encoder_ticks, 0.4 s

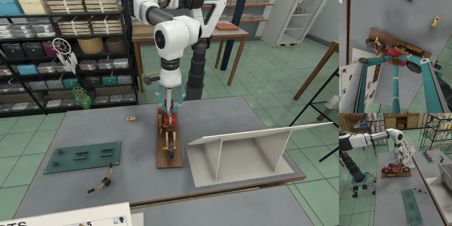R joints 94 40 -97 67 93 -86 -139, 707 -352 980, 0 0 -100, -97 24 0, 20, tips 0 -17 199, 15 8 199, -14 9 199. Torso joints 395. Base. Camera 1154 -423 1411, -71 11 -69, 15 99 0
3114,2499,948,2814,3111,1069,469,20,0,-17,199,15,8,199,-14,9,199,395,0,0,2048

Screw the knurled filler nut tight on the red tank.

3104,2497,952,2808,3107,1072,721,4,0,-4,195,-4,0,192,1,-3,193,399,0,0,2048
